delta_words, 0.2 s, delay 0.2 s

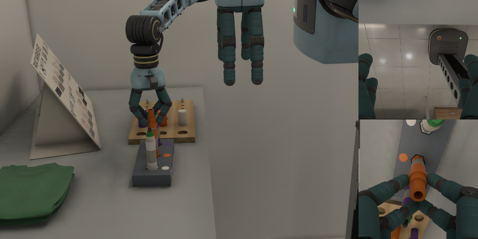R -91 430 1117, 0 100 0, -97 0 -25, 18, tips 18 -17 130, 19 17 131, -19 5 126, -19 -5 126. L 80 183 685, 0 100 0, 2 0 100, 112, tips 19 66 131, 19 -66 131, -19 -66 131, -19 66 131. Base. Camera 560, -2 37 93, 100 4 0

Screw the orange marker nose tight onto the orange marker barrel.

R right 19 down 1 near 3 cw 59 close 15t500524488i500464478m500478485r500522485 L right 0 tipaway 0 B500500500
